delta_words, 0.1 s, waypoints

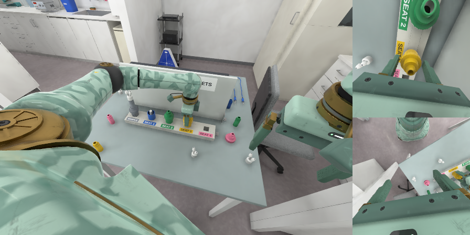R 217 246 114, 0 100 0, -85 0 53, 110. L 59 502 441, 1 100 -1, 26 0 97, 61. Base. Head 39 48. Camera 577, 0 74 67, 100 0 0

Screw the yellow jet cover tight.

R away 1 L right 0 ccw 49
